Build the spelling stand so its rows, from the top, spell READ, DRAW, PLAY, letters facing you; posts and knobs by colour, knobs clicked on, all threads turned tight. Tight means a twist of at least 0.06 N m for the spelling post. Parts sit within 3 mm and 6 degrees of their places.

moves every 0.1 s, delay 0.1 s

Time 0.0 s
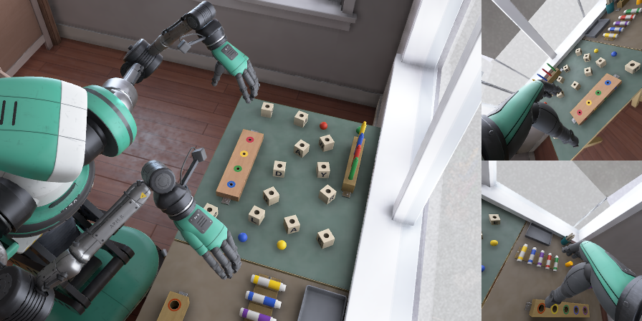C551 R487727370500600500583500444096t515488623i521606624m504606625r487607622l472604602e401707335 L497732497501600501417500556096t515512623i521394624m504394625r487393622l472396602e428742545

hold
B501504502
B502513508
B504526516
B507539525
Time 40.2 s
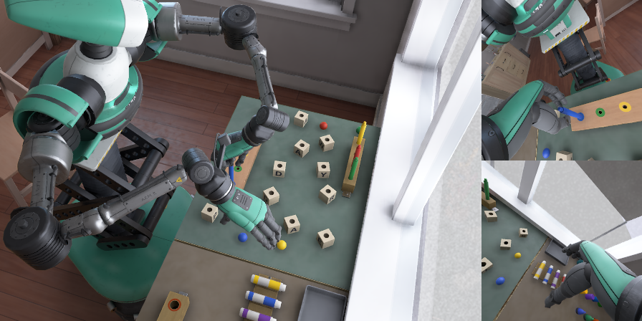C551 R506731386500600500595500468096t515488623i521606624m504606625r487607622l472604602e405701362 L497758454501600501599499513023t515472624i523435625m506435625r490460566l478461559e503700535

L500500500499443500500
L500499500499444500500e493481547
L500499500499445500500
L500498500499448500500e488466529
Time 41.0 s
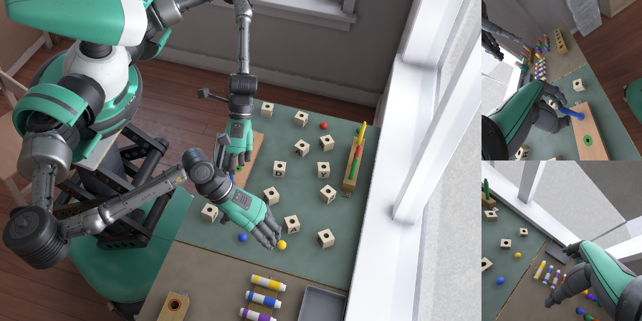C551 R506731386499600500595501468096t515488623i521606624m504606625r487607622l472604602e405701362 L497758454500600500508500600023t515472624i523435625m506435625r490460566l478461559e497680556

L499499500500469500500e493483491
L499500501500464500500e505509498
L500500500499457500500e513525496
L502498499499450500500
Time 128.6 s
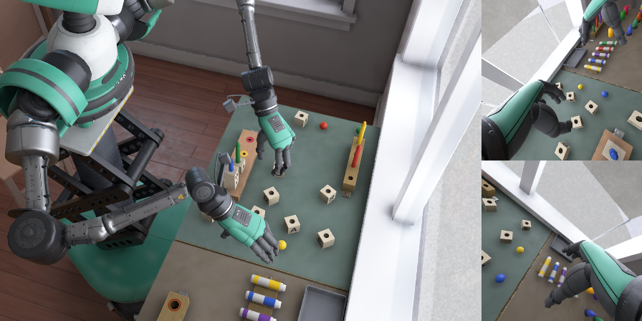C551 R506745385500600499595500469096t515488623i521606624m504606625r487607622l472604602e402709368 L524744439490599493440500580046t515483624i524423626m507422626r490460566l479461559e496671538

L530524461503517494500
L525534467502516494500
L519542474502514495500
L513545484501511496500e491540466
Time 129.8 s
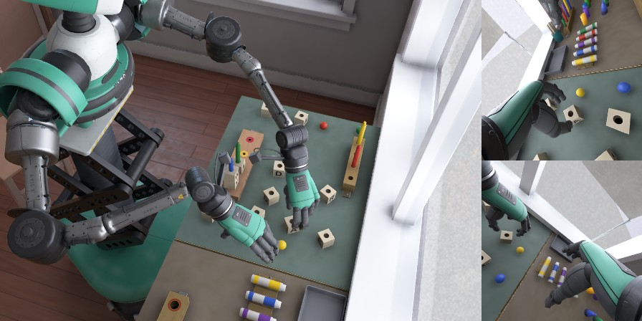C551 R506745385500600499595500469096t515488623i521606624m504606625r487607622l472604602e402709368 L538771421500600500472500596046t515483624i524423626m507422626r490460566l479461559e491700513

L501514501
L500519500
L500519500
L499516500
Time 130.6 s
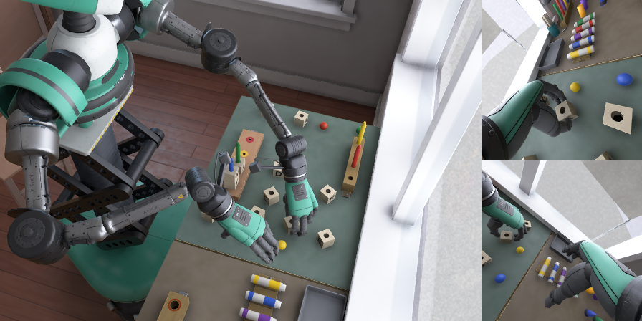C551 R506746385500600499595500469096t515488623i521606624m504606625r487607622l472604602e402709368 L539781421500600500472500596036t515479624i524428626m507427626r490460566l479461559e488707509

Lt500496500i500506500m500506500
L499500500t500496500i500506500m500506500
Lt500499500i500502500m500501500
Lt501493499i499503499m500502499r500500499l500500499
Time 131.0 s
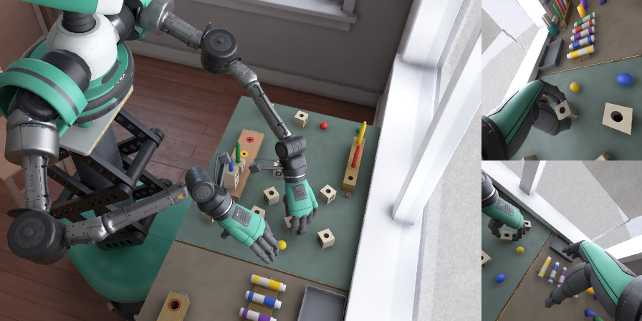C551 R506746385500600499595500469096t515488623i521606624m504606625r487607622l472604602e402709368 L538782421500600500472500596032t515478625i524432626m507432626r490460566l479461559e488707509

Lt501487497i499505498m499505497r500500497l500500497
Lt501484496i499507498m499507497
Lr500500497l501499497
Lt501485496i499508498m500508498r500500497l501499498
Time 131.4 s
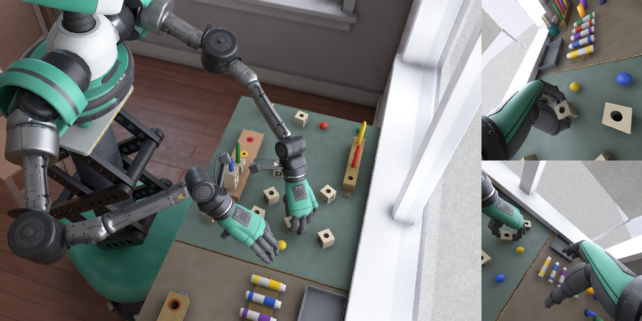C551 R506746385500600499595500469096t515488623i521606624m504606625r487607622l472604602e402709368 L539782421500600500472500596030t515476624i524432625m506432625r490460563l479461556e488707509

L500495500500499500500r500500497l501499498
L500488500r500500497l500500498
L500475501500496499500
L498461502500492500500r500499497l500500498
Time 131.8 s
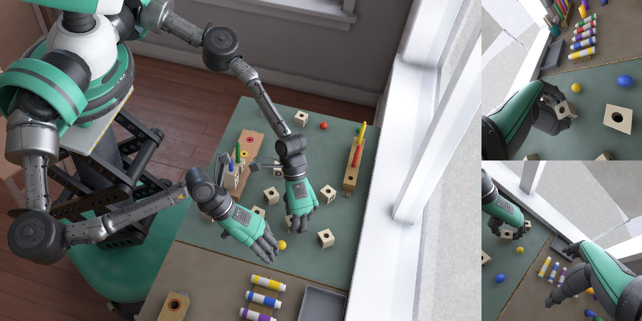C551 R506746385500600499595500469096t515488623i521606624m504606625r487607622l472604602e402709368 L539777421500600500470500595030t515476624i524432625m506432626r490460560l479460554e490704511

L496451506500488500500
L492447510500485500500
L488448515500482500500t501485497r500499498l500499499
L483451521500480501500
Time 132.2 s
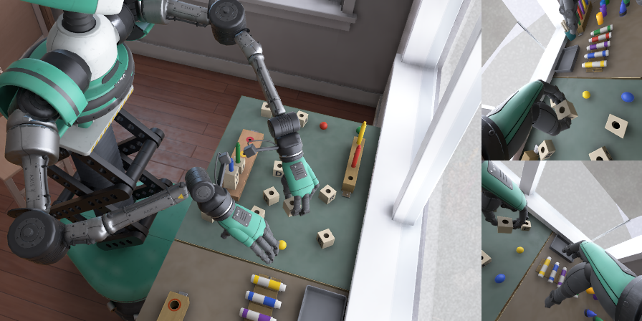C551 R506746385500600499595500469096t515488623i521606624m504606625r487607622l472604602e402709368 L537759423501600500455501589030t515476624i524432625m506432626r490459558l479460552e495690519

L478459528500478501500
L473467535500477501500r499499499l500499499
L471477538501478501500
L471487537501480501500
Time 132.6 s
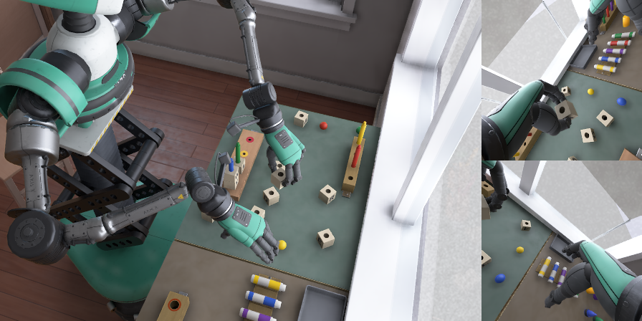C551 R506746385500600499595500469096t515488623i521606624m504606625r487607622l472604602e402709368 L526743437501600499428501569030t515476624i524432625m506432626r490458556l478458551e495667534

L471494536501481501500
L471499537501481501500
L470500539501482501500
L468501542501483500500
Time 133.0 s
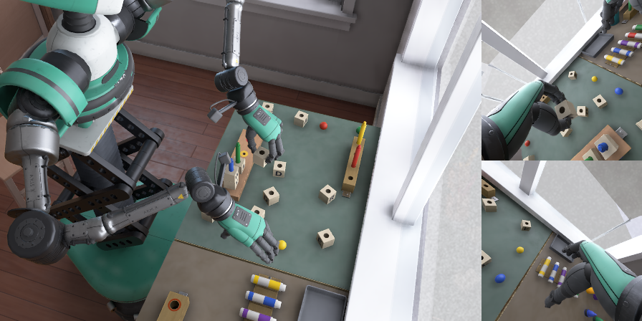C551 R506746385500600499595500469096t515488623i521606624m504606625r487607622l472604602e402709368 L514741452500600499412501548030t515476624i524432625m506432626r490457556l478458551e493661544

L469502540501486500500
L473503534501489501500e495494517
L480504526501492501500
L487505517501495501500
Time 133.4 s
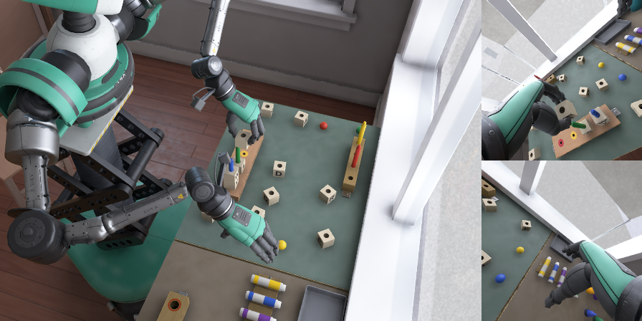C551 R506746386500600499595500469096t515488623i521606624m504606625r487607622l472604602e402710368 L503742466501600498406501534030t515476624i524432625m506432626r490457556l478458551e491659552

L494504509
L497502503
L499500500501500500500
R500500500
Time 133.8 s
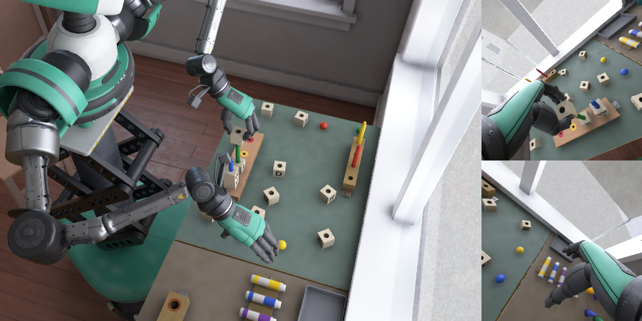C551 R506745385500600499595500469096t515488623i521606624m504606625r487607622l472604602e402709368 L502743468500600499405500532030t515476624i524432625m506432626r490457556l478458551e491659553

L500500500
hold
L500504501
L500509500501500501500
L500513500
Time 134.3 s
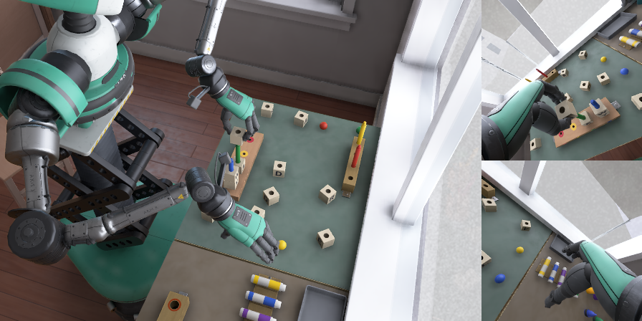C551 R506746385500600499595500469096t515488623i521606624m504606625r487607622l472604602e402710368 L502744468500600500405500532030t515476624i524432625m506432626r490457556l478458551e491659553

L500514500
L500516500
L500520500e504508491
L500527500e505511488
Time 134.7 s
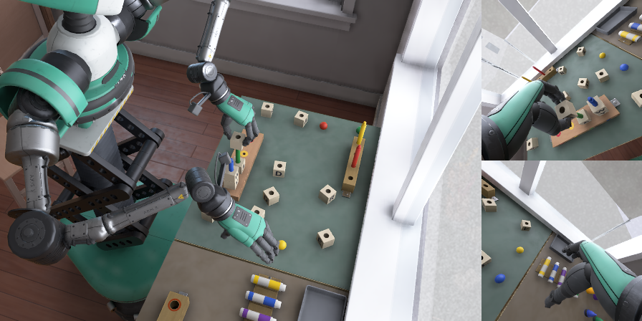C551 R506746385500600499595500469096t515488623i521606624m504606625r487607622l472604602e402710368 L502751468499600501405499532030t515476624i524432625m506432626r490457556l478458551e493663550

L500533500
L500531501
L500525500
L500517500
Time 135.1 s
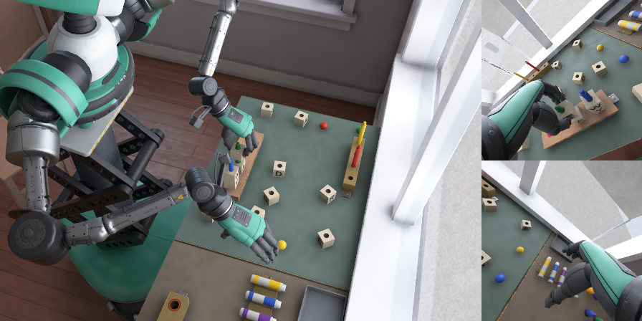C551 R506746385500600499595500469096t515488623i521606624m504606625r487607622l472604602e403710367 L502763468499600501405499532030t515476624i524432625m506432626r490457556l478458551e496670546

L499510500t501488498i499506499m500506498
L500504500t500496499i500502499m500502499
L500502500t500501500i500499500m500499500
Lt500501500i500498500m500499500
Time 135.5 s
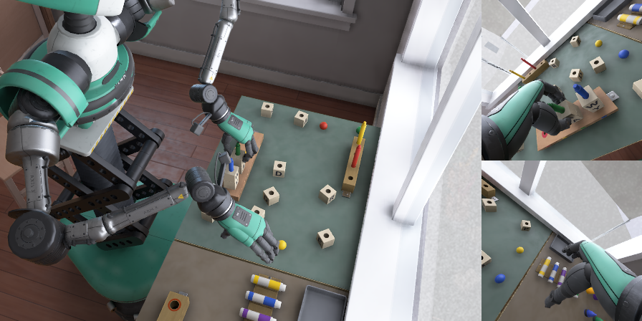C551 R506746385500600499595500469096t515488623i521606624m504606625r487607622l472604602e403710367 L502767468499600501405499532031t515477624i524432625m506432626r490457556l478458551e496672545

Lt500501500i500498500m500498500
Lt500502500i500497500m500497500
Lt500504500i500495500m500494500r500501501l500501501
Lt500503500m500496500r501503503
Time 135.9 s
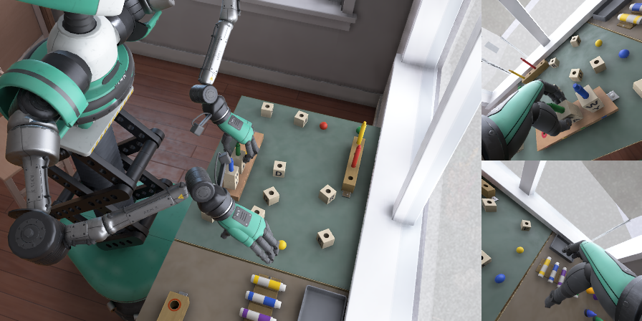C551 R506746385500600499595500469096t515488623i521606624m504606625r487607622l472604602e403710367 L502767468499600501405499532036t515479624i524429625m506429626r490458556l478458551e496672545

Lr500502506l501502505
L500496501l501501503
L500490501t501500500r500500503l501501506
L500480500r500500502e496486504
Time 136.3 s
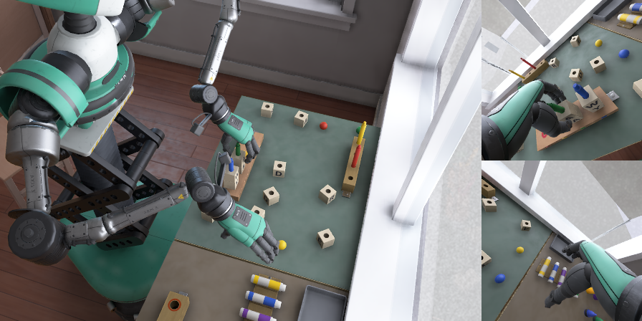C551 R506746385500600499595500469096t515488623i521606624m504606625r487607622l472604602e403710367 L502766468499600501405499532042t515482624i524425625m507425626r490460562l478460555e496671546

L500469500r500500502l500501504e493480507
L500463500t500495500i500505500m500506500r500500504e492478511
L500467501e492481511
L509473502t500495500i500505500e493486512
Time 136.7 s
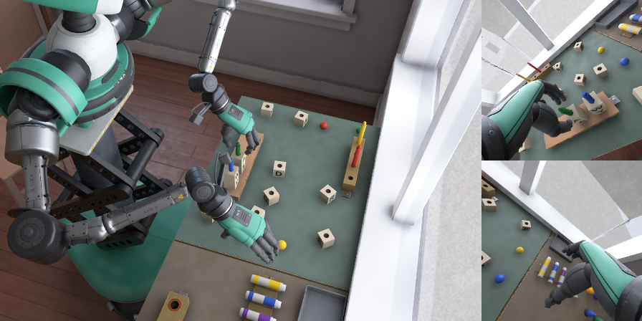C551 R506746385499600499595500469096t515488623i521606624m504606625r487607622l472604602e402709368 L502754468500600500405499532037t515479624i524428625m506428626r490460565l478461559e493663550

L521481505t500496499m500502499e495494515
L536486508t500491498i499504499m500504498r500499498l501499498e496498518
L547493512t500499500i500501500m500499500r500499500l501500500e497502518
L553497514500500499500i500499500m500499501
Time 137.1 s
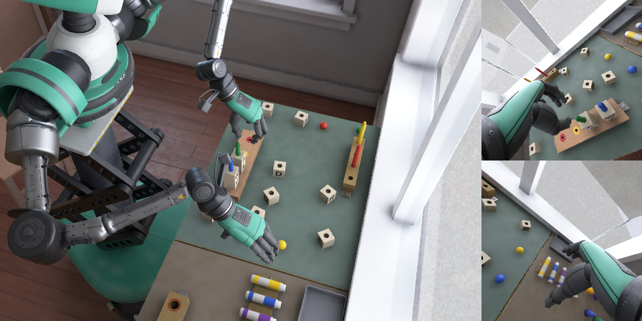C551 R506745385500600499595500469096t515488623i521606624m504606625r487607622l472604602e402709368 L512747471499600501405499532024t515472623i523433625m506433624r490460565l479461558e492662556

L555498514499500499500m500498501r500500501e501516518
L555499514e502517514
L555500514
L555499513
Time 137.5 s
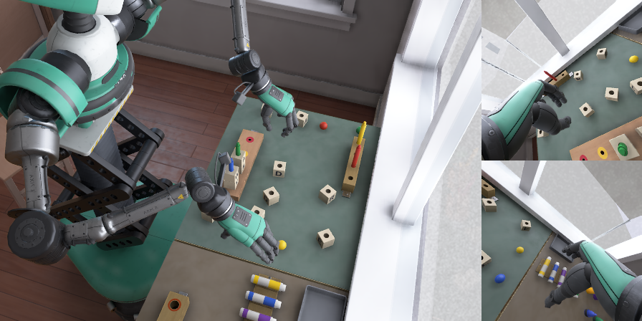C551 R506746386500600499595500469096t515488623i521606624m504606625r487607622l472604602e402710368 L534746476499600500405499532029t515475624i524431625m507431625r490459566l479461559e492667561

L555499513
L555500514e504510493
L555500514e505508489
L555500513
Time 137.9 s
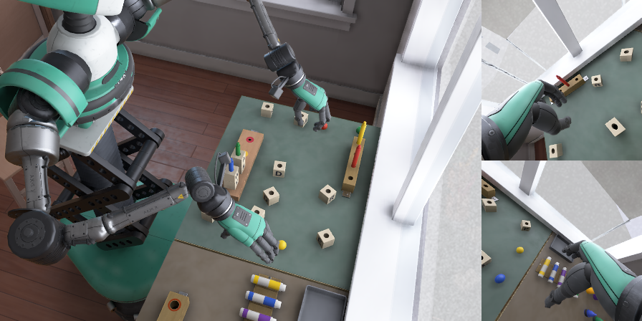C551 R506745385500600499595500469096t515488623i521606624m504606625r487607622l472604602e402709368 L557746482499600500405499532029t515475624i524431625m507431625r490459566l479461559e494671559

L555500513
L554500513499500499500
L553500512
L548501511
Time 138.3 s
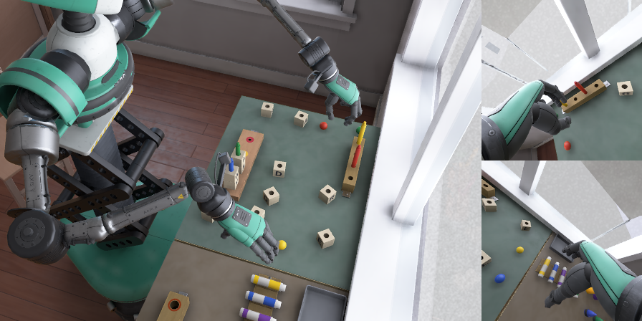C551 R506746385500600499595500469096t515488623i521606624m504606625r487607622l472604602e402709368 L576746486499600500405499532029t515475624i524431625m507431625r490459566l479461559e496677553

L540502508
L528503506
L516505503
L507504501
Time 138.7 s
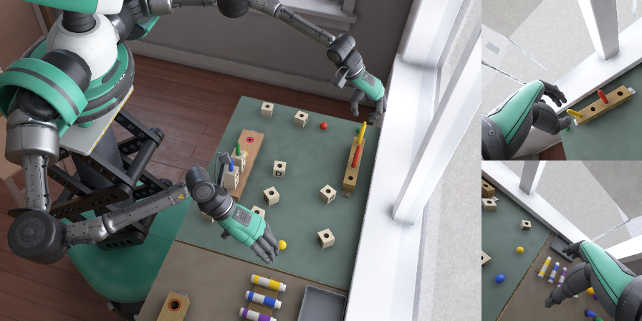C551 R506746385500600499595500469096t515488623i521606624m504606625r487607622l472604602e402709368 L594748491500600500405500532029t515475624i524431625m507431625r490459566l479461559e498687539

hold
hold
L499500499
hold
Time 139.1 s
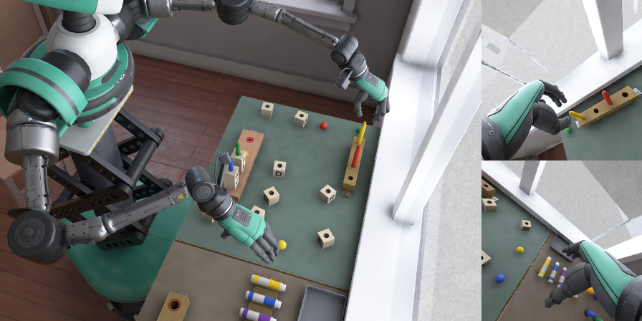C551 R506746385500600499595500469096t515488623i521606624m504606625r487607622l472604602e402709368 L595749491500600500405500532029t515475624i524431625m507431625r490459566l479461559e498688538

L499501500
L500505500
L500510500
L500515500
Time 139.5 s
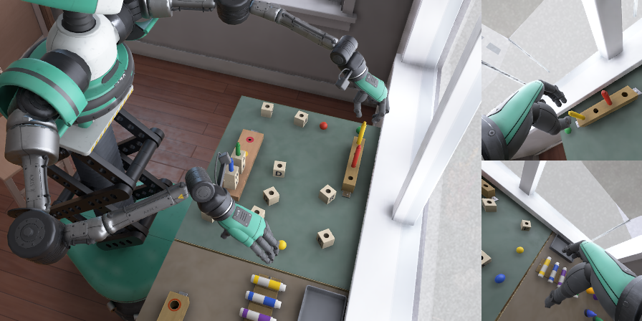C551 R506746385500600499595500469096t515488623i521606624m504606625r487607622l472604602e402709368 L595749491500600500405500532029t515475624i524431625m507431625r490459566l479461559e498688539

L500517500
L500518500
L500516500
L499513500
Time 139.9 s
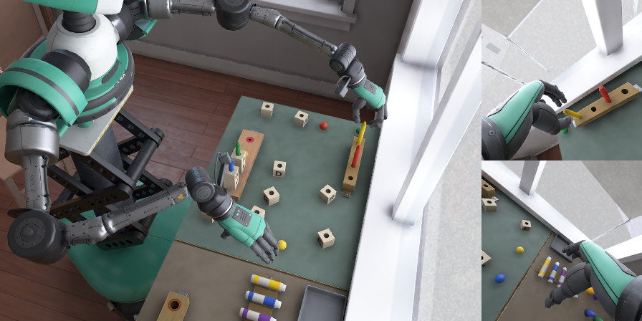C551 R506746385500600499595500469096t515488623i521606624m504606625r487607622l472604602e402709368 L595756491500600500405500532029t515475624i524431625m507431625r490459566l479461559e498692537

L500508500t500497500i500502500m500503500
L500504499t500495500i500504500m500505500
L500502499i500504500m500505500
L500500500t500496500i500504500m500505500
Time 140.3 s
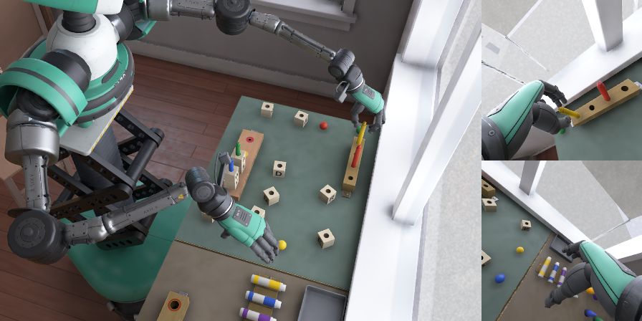C551 R506746385500600499595500469096t515488623i521606624m504606625r487607622l472604602e402709368 L595760490500600500405500532023t515472624i524433625m506435625r490459566l479461559e498695535

Lt500496500i500504500m500505500
Li500504500m500505500
Lt500496500i500505500m500505500
Lt500496500i500505500m500505500
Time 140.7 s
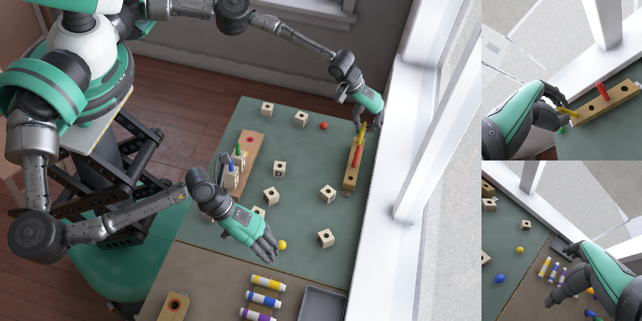C551 R506746385500600499595500469096t515488623i521606624m504606625r487607622l472604602e402709368 L595760491500600500405500532013t516467624i524438625m506441626r490459566l479461559e498695535

Lt499496500i500505500m500506500
Lt499501500i500505500m500501500
Li500505500m500500499
Li500505500
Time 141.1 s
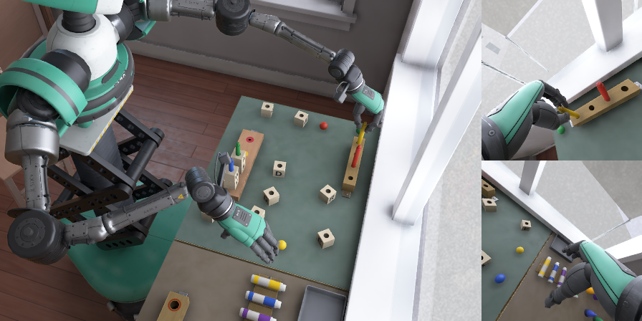C551 R506746385500600499595500469096t515488623i521606624m504606625r487607622l472604602e402709368 L595760491500600500405500532009t515467625i524444626m507444626r490459566l479461559e498695535

Lt500495499i500501500m500503499
Lt501492498i499500499m500504499r500500498l500499498
L499496500r500500497l500500498
L500489500i499502499m499504499r500500497l500500497
